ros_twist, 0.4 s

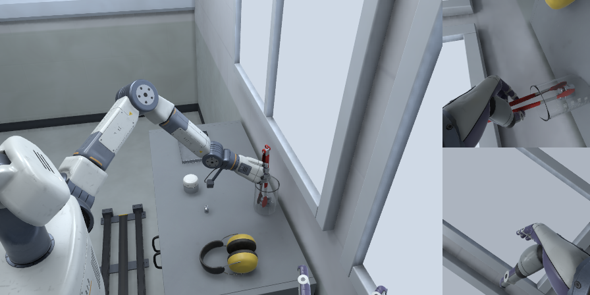R 544 -202 1442, 59 79 17, 78 -61 12, 96, tips 15 -12 123, 21 106 124, 4 106 125, -13 107 122, -28 104 102. L 667 468 1078, 74 43 -53, -50 87 0, 11, tips 15 -26 124, 16 -60 125, 7 -45 63, -10 -42 56, -22 -42 51. Base. Camera 290 -492 1953, 18 79 -59, 98 -22 0

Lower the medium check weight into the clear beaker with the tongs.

right_twist: {linear: {x: 0.000, y: 0.000, z: 0.000}, angular: {x: 0.00, y: 0.00, z: 0.00}}
right_gripper: {position: 0.096}
right_thumb: {thumb_x: 0.000, thumb_y: 0.000, thumb_z: 0.000}
right_index: {index_x: 0.000, index_y: 0.000, index_z: 0.000}
right_middle: {middle_x: 0.000, middle_y: 0.000, middle_z: 0.000}
right_ring: {ring_x: 0.000, ring_y: 0.000, ring_z: 0.000}
right_little: {little_x: 0.000, little_y: 0.000, little_z: 0.000}
left_twist: {linear: {x: 0.002, y: 0.000, z: -0.035}, angular: {x: 0.00, y: 0.00, z: 0.00}}
left_gripper: {position: 0.000}
left_thumb: {thumb_x: 0.000, thumb_y: 0.000, thumb_z: 0.000}
left_index: {index_x: 0.000, index_y: 0.000, index_z: 0.000}
left_middle: {middle_x: 0.000, middle_y: 0.000, middle_z: 0.000}
left_ring: {ring_x: 0.000, ring_y: 0.000, ring_z: 0.000}
left_little: {little_x: 0.000, little_y: 0.000, little_z: 0.000}
cmd_vel: {linear: {x: 0.000, y: 0.000}, angular: {z: 0.000}}
